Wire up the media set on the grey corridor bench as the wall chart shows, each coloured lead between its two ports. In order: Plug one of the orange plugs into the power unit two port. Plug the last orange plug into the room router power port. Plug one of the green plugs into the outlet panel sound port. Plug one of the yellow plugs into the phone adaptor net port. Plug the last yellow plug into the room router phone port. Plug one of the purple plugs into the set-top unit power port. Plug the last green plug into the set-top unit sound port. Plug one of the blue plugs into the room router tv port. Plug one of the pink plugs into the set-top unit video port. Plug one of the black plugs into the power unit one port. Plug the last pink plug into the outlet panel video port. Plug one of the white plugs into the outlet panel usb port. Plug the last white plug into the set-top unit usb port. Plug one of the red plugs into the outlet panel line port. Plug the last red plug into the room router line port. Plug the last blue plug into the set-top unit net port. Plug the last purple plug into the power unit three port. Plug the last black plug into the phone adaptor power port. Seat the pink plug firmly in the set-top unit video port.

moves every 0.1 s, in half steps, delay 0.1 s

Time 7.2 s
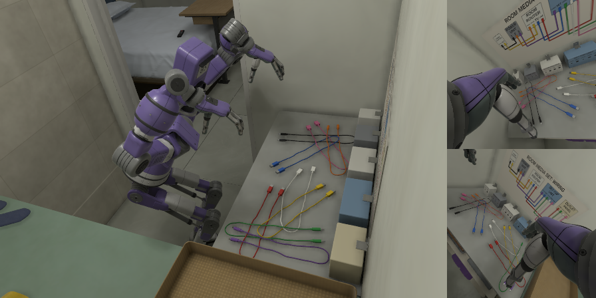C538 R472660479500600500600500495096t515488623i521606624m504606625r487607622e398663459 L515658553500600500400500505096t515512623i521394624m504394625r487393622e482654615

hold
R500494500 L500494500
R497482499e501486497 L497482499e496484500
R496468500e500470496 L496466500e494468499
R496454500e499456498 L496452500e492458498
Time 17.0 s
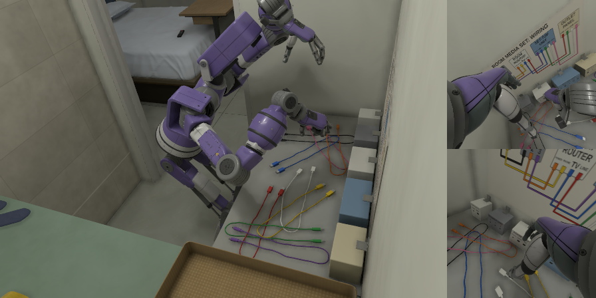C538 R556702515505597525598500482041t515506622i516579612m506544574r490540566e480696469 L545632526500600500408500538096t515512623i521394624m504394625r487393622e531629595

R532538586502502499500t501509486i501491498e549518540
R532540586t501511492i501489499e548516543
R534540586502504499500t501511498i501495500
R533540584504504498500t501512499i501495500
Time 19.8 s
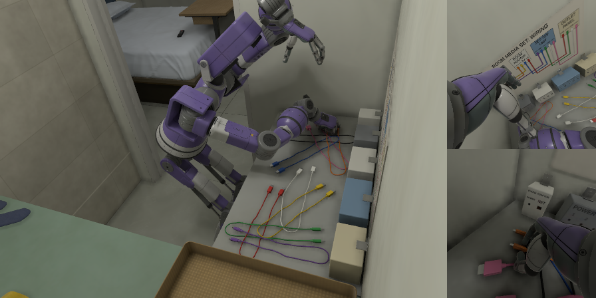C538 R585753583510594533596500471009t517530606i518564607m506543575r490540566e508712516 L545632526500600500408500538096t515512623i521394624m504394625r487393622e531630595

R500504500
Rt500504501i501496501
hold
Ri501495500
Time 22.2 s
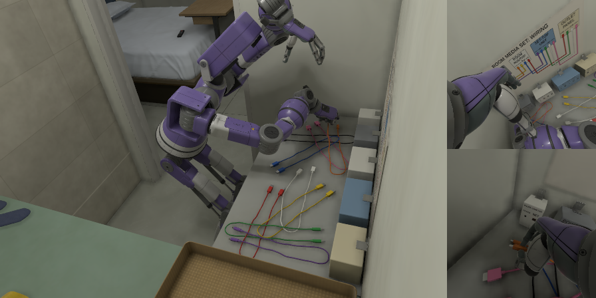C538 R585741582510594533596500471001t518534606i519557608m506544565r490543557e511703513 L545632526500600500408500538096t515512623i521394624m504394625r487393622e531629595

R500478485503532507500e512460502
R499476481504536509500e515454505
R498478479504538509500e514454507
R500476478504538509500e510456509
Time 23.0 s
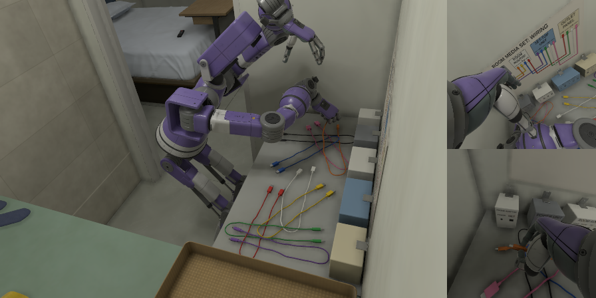C538 R585733574516593533570513430001t518534606i519557608m506544565r490543557e515688515 L545632526500600500408500538096t515512623i521394624m504394625r487393622e531630595

R498492470507536506500e499490498
R498496468507536506500e500492500
R498500470507536506500e499486498
R500502470509536505500e502486499
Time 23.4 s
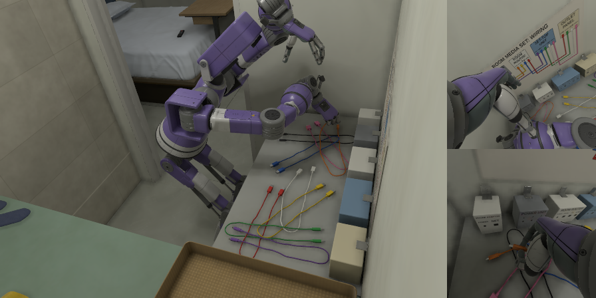C538 R585731568521592533549520415001t518534606i519557608m506544565r490543557e515685515 L545632526500600500408500538096t515512623i521394624m504394625r487393622e531629595

R498502470509536505500e498496496
R498502470508536503500e499502498
R498504470508536503500e499500498
R498506470510536502500e500490496
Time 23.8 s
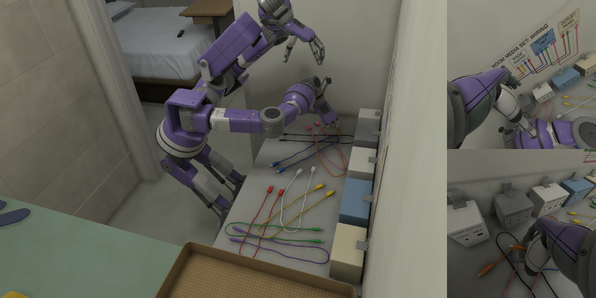C538 R585732562527591533525526407001t518534606i519557608m506544565r490543557e515685514 L545632526500600500408500538096t515512623i521394624m504394625r487393622e531630595

R500506470509536501500e500490496
R501506471509536501500e498500496
R501508471509536501500e499506498
R502510473509536501500
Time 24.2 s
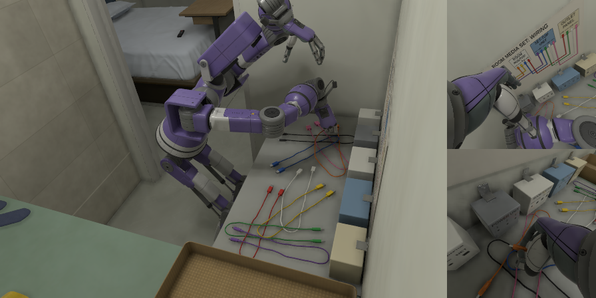C538 R585733556535589531499533406001t518534606i519557608m506544565r490543557e515684513 L545632526500600500408500538096t515512623i521394624m504394625r487393622e531629595

R504512474508536499500
R507514475510536498500
R510518478508534499500
R515526483507530497500
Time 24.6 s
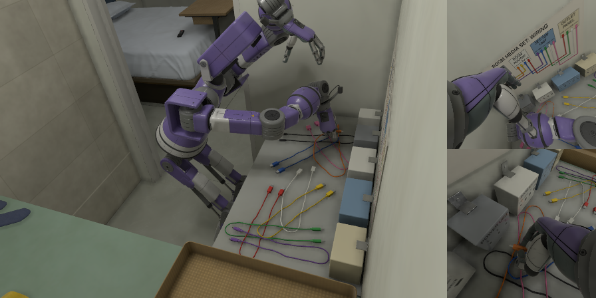C538 R587736550543586527476540411001t518534606i519557608m506544565r490543557e515687514 L545632526500600500408500538096t515512623i521394624m504394625r487393622e531629595

R521528487506524498500
R521528489t500505498i501495497
R517522493t500503499i500496498
hold
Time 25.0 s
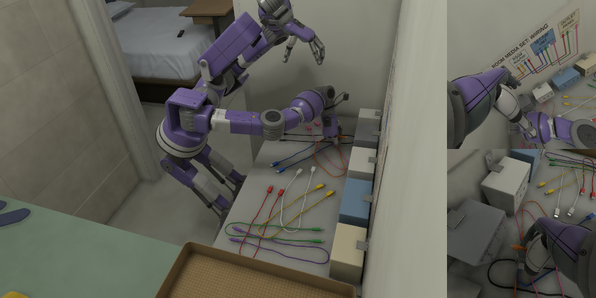C538 R591741547547585523465542417001t518534606i519557608m506544565r490543557e515690518 L545632526500600500408500538096t515512623i521394624m504394625r487393622e531629595

Ri501496498
hold
hold
hold
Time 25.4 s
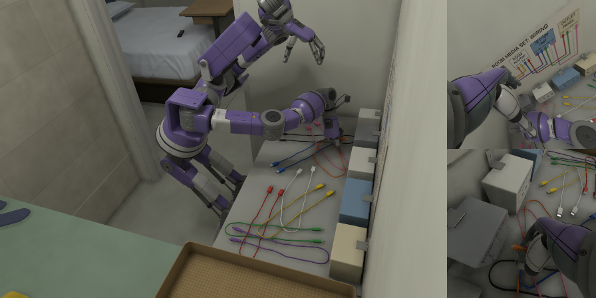C538 R591742547547585524465542416002t518534606i519557608m506544565r490543557e515690518 L545632526500600500408500538096t515512623i521394624m504394625r487393622e531629595

hold
hold
R511500495499506498500
R520502490499512498500
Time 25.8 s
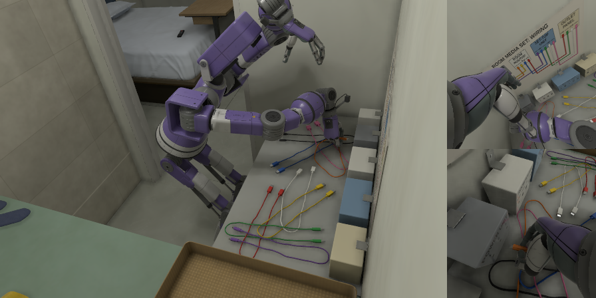C538 R591742547547585523465542417002t518534606i519557608m506544565r490543557e515690518 L545632526500600500408500538096t515512623i521394624m504394625r487393622e531629595

R521502489499512498500
R518502492499510498500
R515500494
R509500496
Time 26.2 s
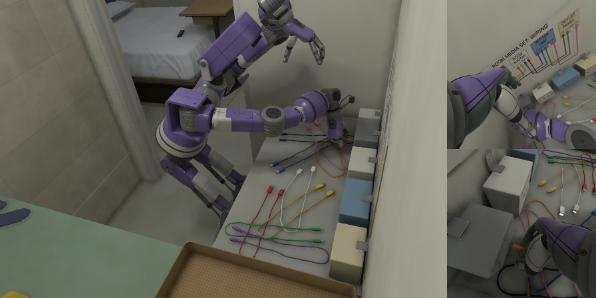C538 R596742545550585519459542419002t518534606i519557608m506544565r490543557e516689524 L545632526500600500408500538096t515512623i521394624m504394625r487393622e531629595

R507500495
R506500498
hold
Rt501504498
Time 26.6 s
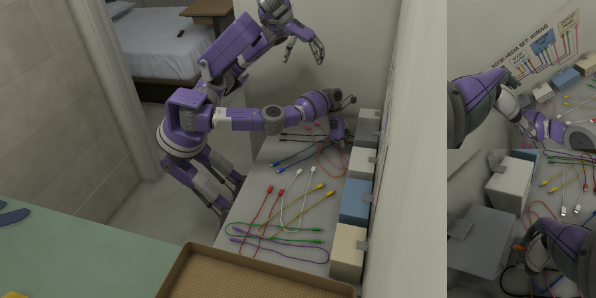C538 R597742544550585519459542419002t517534606i519557608m506544565r490543557e516689525 L545632526500600500408500538096t515512623i521394624m504394625r487393622e531629595

R502500499t502505498i501495497
Rt502506497i501494497m500500499r500500499
hold
Rt502507497i501493496m500501498
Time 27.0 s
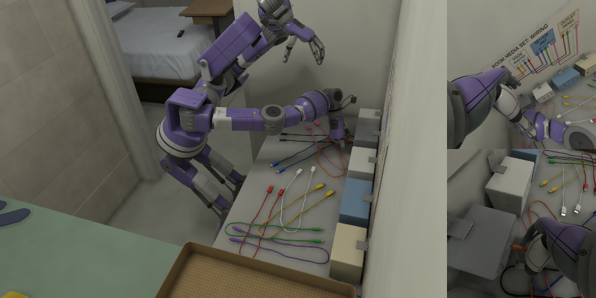C538 R597742544550585519459542419001t518534606i519556608m506544564r490543557e516689525 L545632526500600500408500538096t515512623i521394624m504394625r487393622e531629595

R502500499t502508497i501492496
Rr499501499
Rt501509496i501491495
R504500498t502515492i502486491m500499501r499500500
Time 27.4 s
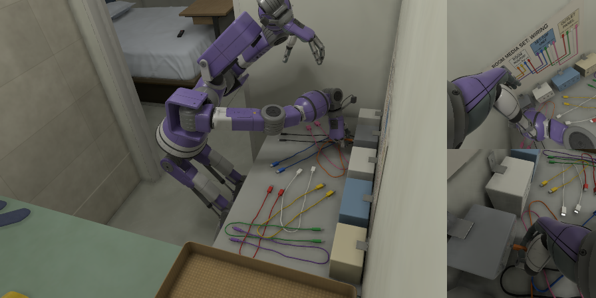C538 R597742544550585519459542419001t518535606i519556608m506545563r490543556e516689525 L545632526500600500408500538096t515512623i521394624m504394625r487393622e531629595

R506502500t502517490i503484489
R508500499t503517490i504483489
R510500498t503516491m500500499
R512498497
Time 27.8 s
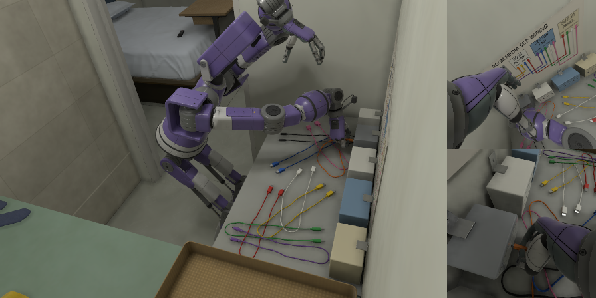C538 R598742545550585519459542419000t517536605i519556608m506544564r489543556e517689527 L545632526500600500408500538096t515512623i521394624m504394625r487393622e531629595

R514500496
R516498496
R516498496500500500500
R517498495
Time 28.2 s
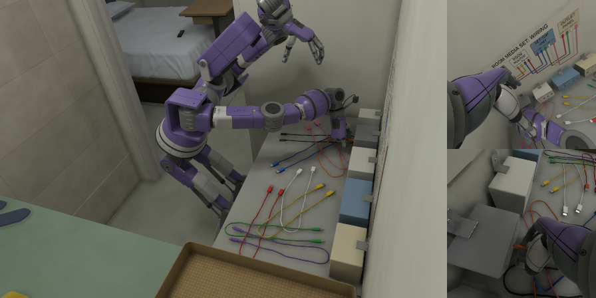C538 R599742544550585519458542420000t517536605i519556608m506545563r489543556e517688530 L545632526500600500408500538096t515512623i521394624m504394625r487393622e531629595

R516500496
hold
hold
hold
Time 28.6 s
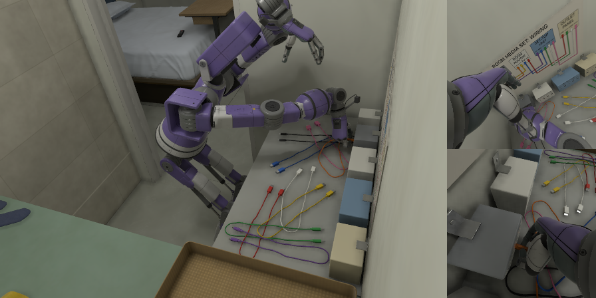C538 R600742544550585519458542420000t516537604i518557608m506545563r489543556e517688532 L545632526500600500408500538096t515512623i521394624m504394625r487393622e531629595

R503500497
R496502495
R494502496
R495502498
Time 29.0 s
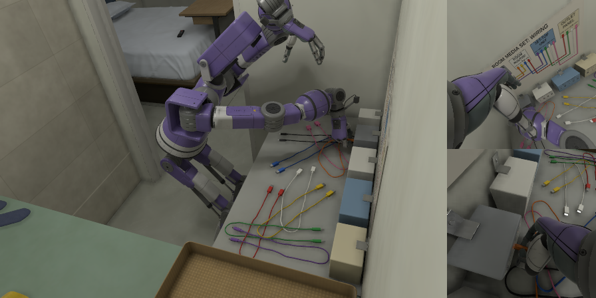C538 R599742544550584519459543420000t517536605i519556608m506545563r489543556e517688528 L546632526500600500408500538096t515512623i521394624m504394625r487393622e531629595

R499502498
R501502497t501511494i502488493
R501500497t501504498i501496498
Rt500499500i499500500
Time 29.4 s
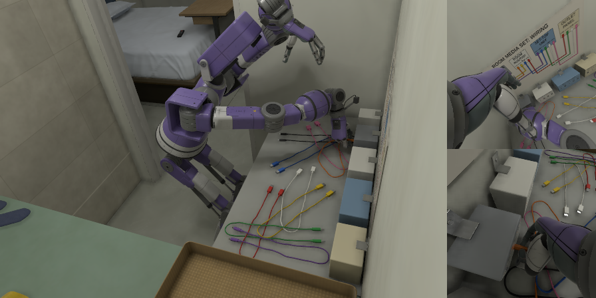C538 R599743544550585519458542420000t517536605i522556608m506545563r489543556e517688528 L545632526500600500408500538096t515512623i521394624m504394625r487393622e531629595

Rt500499500i497501500
Rt500498500i499502499
Rt501498500i500502499
Rt501494500i499507499m500500502r500499501
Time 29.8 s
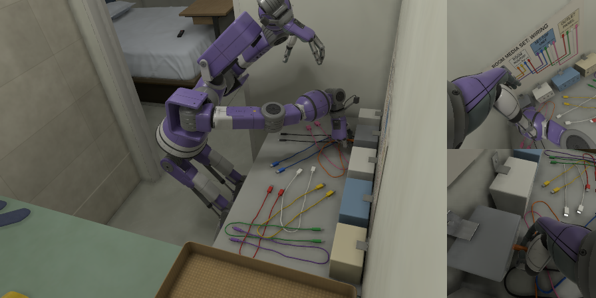C538 R599742544550585519458542420004t516533605i519559608m506545563r489543556e517688528 L545632526500600500408500538096t515512623i521394624m504394625r487393622e531629595

Rt501492501i499507500m500499506r501499505
Rt500494501i499505500m500500507r501498506
Rt500500501m500500506r501498506
Rm500500506r500499505
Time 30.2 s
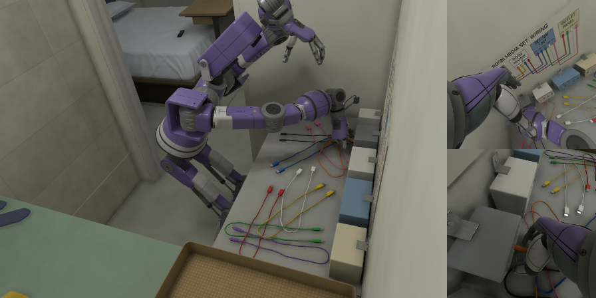C538 R599742543550585519458542420013t517526606i518565608m506544569r490541562e517688528 L545632526500600500408500538096t515512623i521394624m504394625r487393622e531629595

hold
Rr500500502
Rr500500501
Rm500500501r500500501
R499496498
